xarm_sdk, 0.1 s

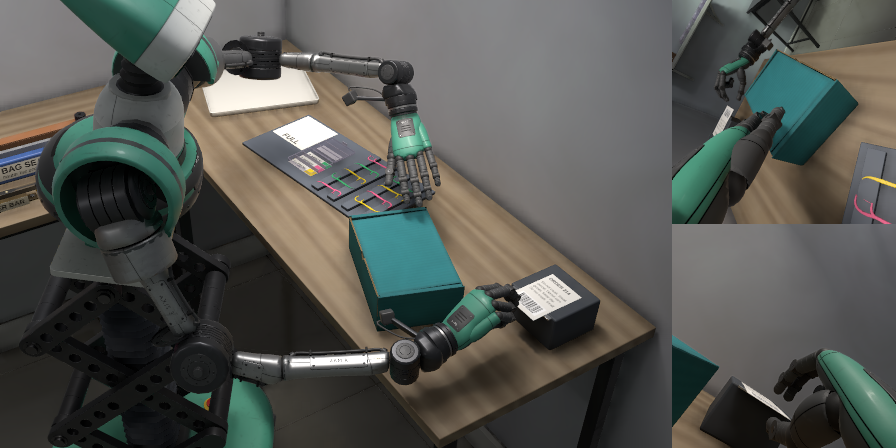R 678 -159 86, 74 47 -48, 41 25 88, 26, tips 15 27 124, 24 67 125, 7 67 125, -10 40 66, -21 39 59. L 527 204 109, 19 3 -98, -8 100 2, 29, tips 56 -104 74, 27 -143 97, 4 -153 102, -17 -145 97, -40 -122 85. Base. Camera 401 -1275 1120, -1 80 -61, 100 2 0
right.set_servo_cartesian([678.1, -159.3, 85.6, 118.7, -0.4, 122.2])
right.set_gripper_position(228)
right.move_thumb(15.4, 26.5, 124.3)
right.move_index(23.7, 67.4, 125.3)
right.move_middle(6.6, 67.2, 125.2)
right.move_ring(-9.9, 40.2, 66.1)
right.move_little(-21.4, 39.0, 59.5)
left.set_servo_cartesian([527.4, 204.5, 109.1, 179.0, 11.0, -175.6])
left.set_gripper_position(256)
left.move_thumb(55.7, -104.2, 73.9)
left.move_index(26.7, -143.1, 97.0)
left.move_middle(4.1, -153.2, 102.1)
left.move_ring(-17.5, -144.8, 97.2)
left.move_little(-39.8, -122.5, 84.7)
base.move(0.0, 0.0, 0.0)

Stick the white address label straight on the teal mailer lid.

right.set_servo_cartesian([678.6, -158.2, 82.0, 118.3, -0.3, 122.0])
right.set_gripper_position(231)
right.move_thumb(15.5, 26.2, 124.4)
right.move_index(23.6, 67.3, 125.8)
right.move_middle(6.5, 67.4, 125.2)
right.move_little(-21.5, 39.1, 59.1)
left.set_servo_cartesian([527.3, 204.3, 109.2, 179.0, 11.0, -175.6])
left.set_gripper_position(257)
left.move_index(26.8, -143.3, 97.4)
left.move_middle(4.4, -153.2, 101.8)
left.move_ring(-17.5, -144.6, 97.4)
base.move(0.1, 0.0, 0.0)
